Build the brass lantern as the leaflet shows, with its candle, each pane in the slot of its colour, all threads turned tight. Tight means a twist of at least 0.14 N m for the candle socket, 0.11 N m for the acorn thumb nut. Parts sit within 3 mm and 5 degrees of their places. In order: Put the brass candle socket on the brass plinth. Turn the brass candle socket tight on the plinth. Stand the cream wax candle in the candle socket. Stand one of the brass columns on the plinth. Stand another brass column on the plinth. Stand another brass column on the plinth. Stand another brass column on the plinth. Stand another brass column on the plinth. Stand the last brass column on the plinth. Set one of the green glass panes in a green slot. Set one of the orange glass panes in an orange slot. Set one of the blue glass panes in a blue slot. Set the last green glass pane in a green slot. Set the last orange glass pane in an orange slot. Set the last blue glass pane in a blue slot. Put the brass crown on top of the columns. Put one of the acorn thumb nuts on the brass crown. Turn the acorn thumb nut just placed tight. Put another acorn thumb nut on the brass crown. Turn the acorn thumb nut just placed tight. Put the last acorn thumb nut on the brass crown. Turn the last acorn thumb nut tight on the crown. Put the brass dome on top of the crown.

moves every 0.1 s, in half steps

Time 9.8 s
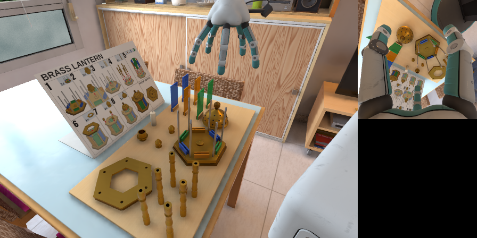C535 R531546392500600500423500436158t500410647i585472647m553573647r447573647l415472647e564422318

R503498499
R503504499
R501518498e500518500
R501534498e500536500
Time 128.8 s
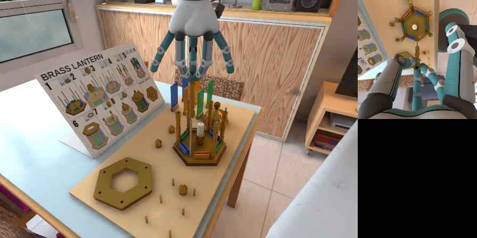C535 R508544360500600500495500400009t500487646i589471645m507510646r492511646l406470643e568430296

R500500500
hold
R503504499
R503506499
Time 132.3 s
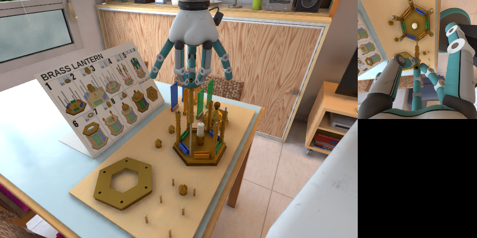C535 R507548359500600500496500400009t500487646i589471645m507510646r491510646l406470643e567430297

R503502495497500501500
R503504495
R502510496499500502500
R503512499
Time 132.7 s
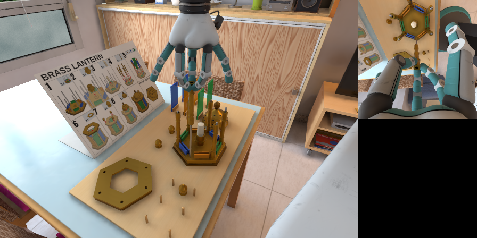C535 R507550358499600499496499400009t500487646i589471645m507510646r491511646l406470643e566430297

hold
Rt499516491r507486491
hold
hold
R504510505
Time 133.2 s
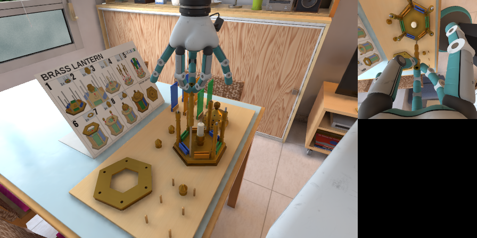C535 R507551358499600499496499400009t500487646i589471645m507510646r491511647l406470643e566431298

R506524510
R504546509
R502560505t499515490r507485490
R504568502
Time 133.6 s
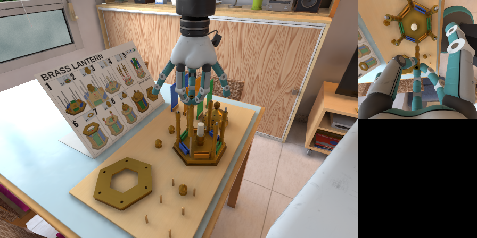C535 R508560360499600499496499400009t500487646i589471645m507510646r491511647l406470643e561432303

R504568502
R503568499
R503566499
R503556499t499516491m494491494r508486491
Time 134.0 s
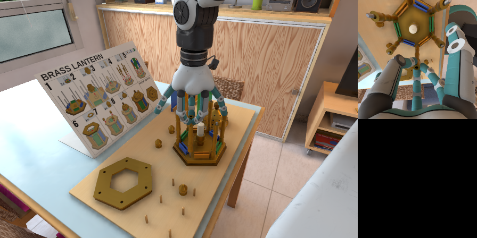C535 R508577360499600499496499400009t500487646i589471645m507510646r491510646l406470643e554436311

R503540499t499512493m496493495r506489493
R503522499t500504498m498497499r502496498
R503510499t500499500m500501500r499500500
hold
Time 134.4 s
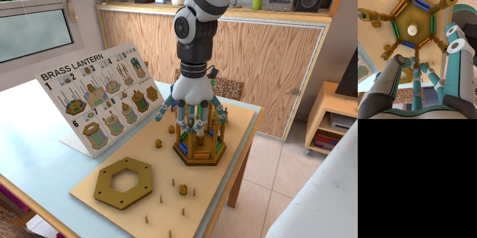C535 R508582360499600499496499400012t500485647i589471645m508511647r490511647l406470643e551438315

Rt500500499m501500499r499500499
Rt500500499m501500499r500501499
Rt500498499m502502499r498502499
Rt500493500i508497496m505507500r496506500l494498496
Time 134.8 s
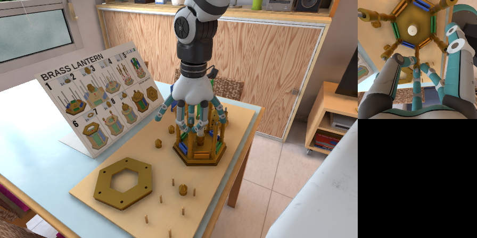C535 R508582360499600499496499400016t500483646i589471645m509512646r489513646l406470643e551438315

Ri515495491r497505500l490497493
Rt500496501i515495491l487495490
R503496499i513496491l490496492
R503480499i510497492l491497493
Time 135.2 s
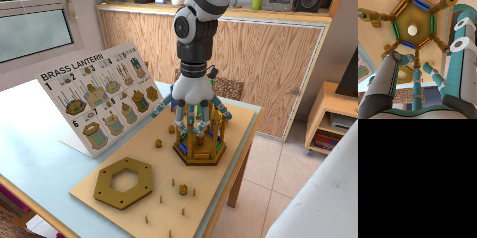C535 R508581360499600499496499400028t500478647i607465634m513518646r487517646l392465634e551438315

R504460502500502500500l494498495
R505426507500504500500i504499496
R507406520500514500500t500502499m499499500r501500500
R514430553500544500500t500506499i502499498m497497500r503497500l499500499
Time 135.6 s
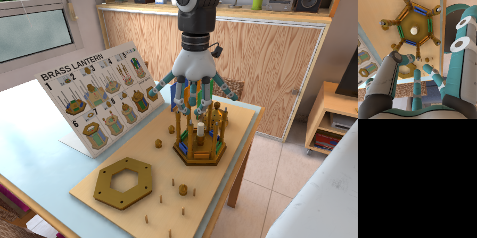C535 R508565363499600500487500401027t500479646i610465632m513518646r487517646l388463630e558434308

R518470587498574499500t500505500
R521502600498590499500t500504500m497496500r503497500
R521516596498592499500t500501500m499499500r501499500
R520522588499592497500t500506497i499500500m497495497r503495497l503501502
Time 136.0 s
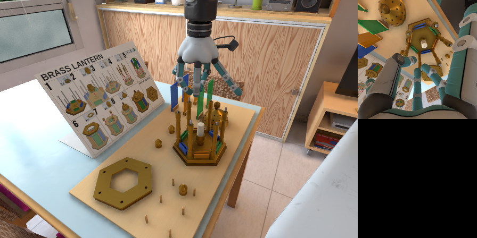C535 R512566384499600499429498429018t500484646i612463630m510514646r490514646l387463629e556437317

R519522586501592498500t500501500i501500499m499498500r501498500l501500500
R517520585503592499500t500503498i500500499m498497498r502497498l501500501
R519520586503592499500t500508496i499500501m496494497r504494497l502501502
R520522588501592498500t500498501i503499497m501501501r499502501l499500499
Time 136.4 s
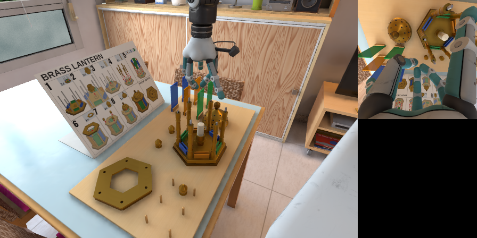C535 R516571402500600499400500490006t500491643i608464633m507509644r493509644l390464631e554444330

R521522591500590500500t500501500i503499497m499499500r501499500l500500501
R520528593502586501500t500494503i504499496m502503502r498503502l497499498
R519534586503576499500
R512540552501546498500t500497502r499502502
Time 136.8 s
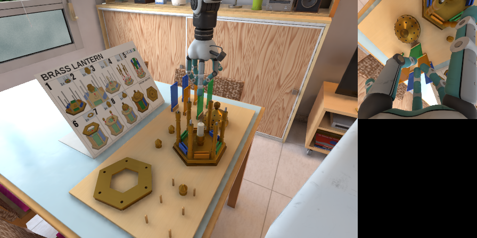C535 R520578421500600499412500548013t500485646i609464632m509512646r491512646l387463629e552455344

R504538518i503499498
R500522500502502501500
Ri503499497
hold
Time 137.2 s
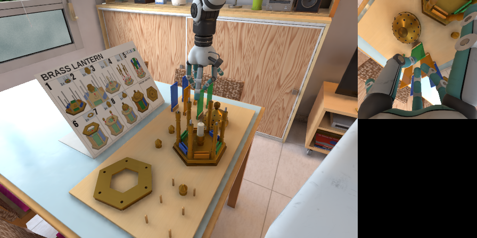C535 R520582422500600499413500550014t500485647i612463630m509512646r491513647l387463629e552458347

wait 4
R501498498
hold
hold
R502510496
R504524497
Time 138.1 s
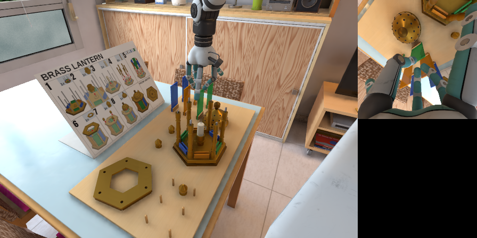C535 R520583422500600500413500550014t500485647i613463629m509512646r491513647l387463629e551459347

R504536497
R503540499t500502500m500500501r501498500
R503530499t500505500m498497501r503495500
R501516498t500505500
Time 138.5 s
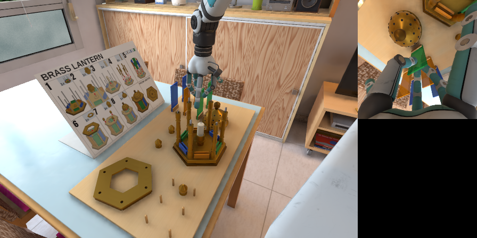C535 R520591422500600499413500550012t500487647i613463629m509512647r492511647l387463629e550462350

R501504498t500505500m496495500r504495500
Rt500505500m496495499r504495500
Rm495494501r505494502
Rt500502499m495494501r503497498
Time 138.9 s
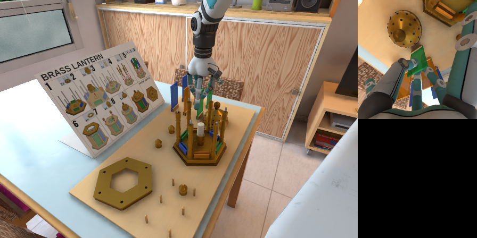C535 R520592422500600500413500550004t500491648i613463629m507508649r494508650l387463629e550463350

Rt500505496i498501502m496495495r505494494l502500501
Rt500507495i494502505m495495493r505494493l505502505
Rl506502505
Rt500506497i494502505l506502505
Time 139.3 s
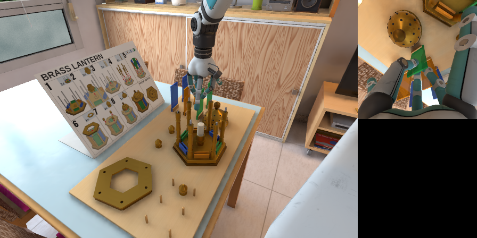C535 R520592422500600500413500550002t500492646i608465633m507508648r494507648l390464632e550463350

Ri494502505l507502505
R501494498i494502505l503501502
R501482498i494502504
R503464499i494502504
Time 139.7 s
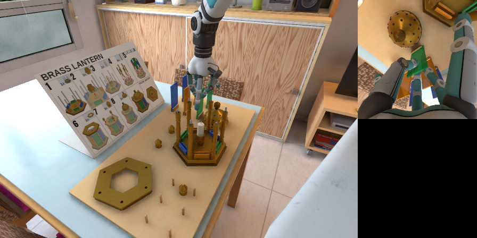C535 R520591422500600500413500550002t500492647i601467639m507508648r494507648l402468641e550462350

R503434499
R502406496i495501503l496499497
R496388491
R489386478
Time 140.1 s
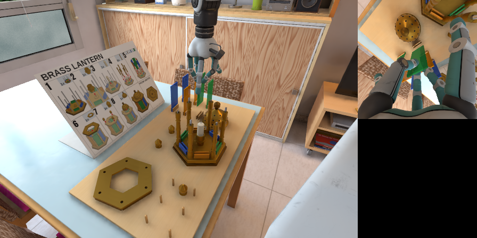C535 R520576421500600500413500550002t500492647i596468642m507508648r494507648l402468641e553453343

R475398454
R462414431
R455428416
R451434410
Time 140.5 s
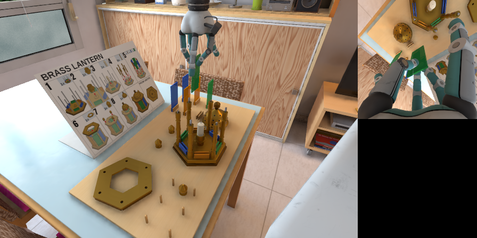C535 R512554408500600500413500550002t500492647i595469642m507508648r494507648l402468641e555443328

R450438409
R451448410
R457488420
R465536435
